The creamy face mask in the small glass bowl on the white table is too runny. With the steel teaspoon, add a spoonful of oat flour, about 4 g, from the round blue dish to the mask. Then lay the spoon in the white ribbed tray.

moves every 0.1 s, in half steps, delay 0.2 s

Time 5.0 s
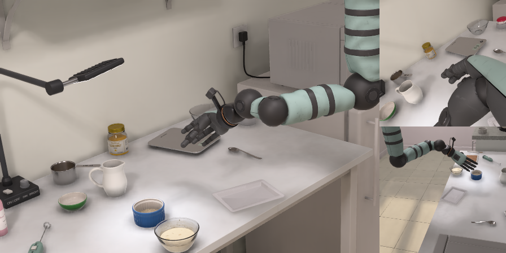C521 R484661654419559496505513599096t515488623i526605624m505606625r484606622l460602603e599629633

hold
Rm500498500
Rm500481499r501490501l500498501
Rm500456485r504458494l505476507
Rm500444462r505437467l511447495
Ri500499500m500458456r504448447l512439467
Rm500481468r501476456l507460453
Rr500495478l502489465
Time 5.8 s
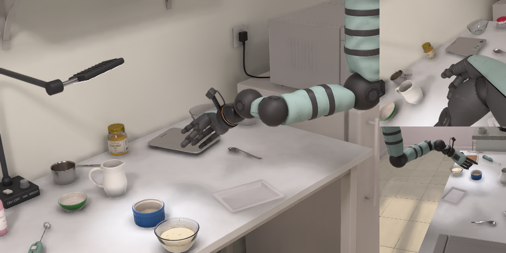C521 R484661654419559496505513599076t515488623i526605624m505553600r488551604l469562607e599629633

Ri500501500m500499493r500499493l499502484
Ri500499501m500500495r500500495l500501494
R506502506500502497500t500503501i499492501r500501496
R512508516499504496500t500507501i499488501
R523514530497508491500t500510501i499488500l500500499
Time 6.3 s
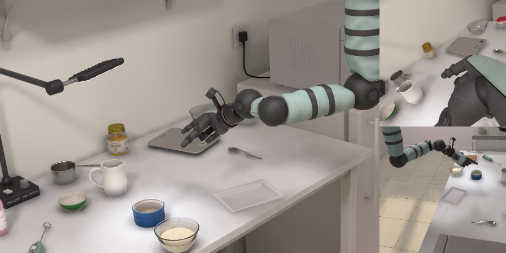C521 R484661654419559496505513599071t515488623i526604625m505544575r489539567l473538561e599629633

R534520545497512486500t500511501i499489496
R543526556496516482500t500510498i499490491
R552532566495520477500t500511493i499490487
R555534572495522474500t500511489i499491488
R554534573495522474500t500510486i499490493
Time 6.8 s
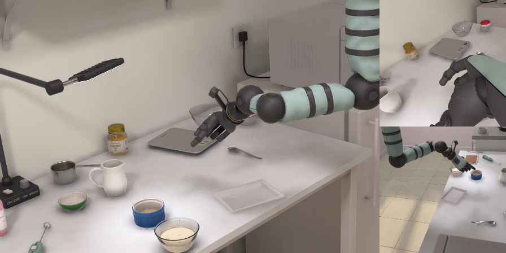C521 R492666664426567502515515598048t515501624i524585622m505544574r489540566l473538560e600628633

R552534572495520477500t500510490i499490497
R554536570495520477500t500510494i499490499
R555538572496522476500t500511498i499494499
R551536573496522476500t500506500
R552538572495520474500t500503500i500499500
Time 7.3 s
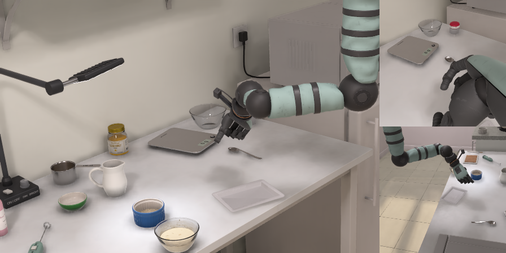C521 R509677686446583511539513591021t515520609i523568610m505544574r489540566l473538560e596629631

R549540572496520476500
R548542573495520477500t500501499
R548544573495520477500t500499500i500499500
R542542567498516480500t501503499i500495498m500500499r500500499l500500499
R536540557499514484500t500501500i500499500m500500501r500501500l500499500
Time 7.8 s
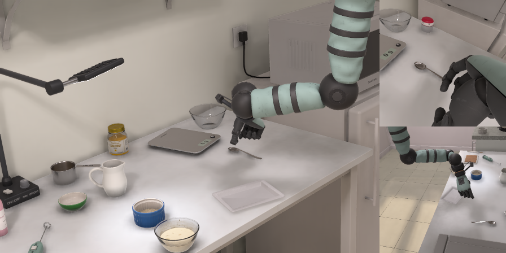C521 R524688707468593515558507581015t515525608i523566610m505544574r489540566l473538560e584628635

R526536542497510489500t500502499i500499499m500499500r500500499l500500499
R512528527499506493500t499501500i500503501m500500501r500500501l500500501
R505518514
Rt500500501
hold
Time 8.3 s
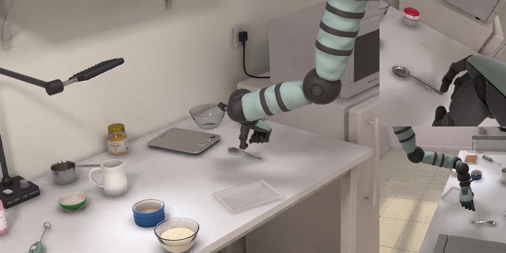C521 R532698718480597516566501575012t516527608i522564609m505543574r489540566l473537559e575626641

hold
R501502501
R501506510500504500500
R504512521500510500500
R503520538500516500500
R509530550500520500500
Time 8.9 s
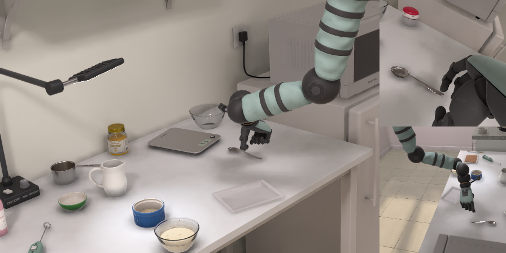C521 R532699720481597516567501574013t515527608i523566609m505543575r489540566l473537560e574626642

R507534554500520500500
R507536551500520500500
R505534534500514500500
R504532516500506500500
R503528503500502500500
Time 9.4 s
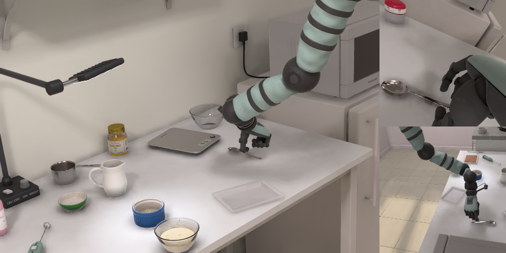C521 R534707733483597519579501561013t515527608i523566609m505543575r489540566l473537560e562620654

R499520501
R499518499
R501516499
R500508500
hold
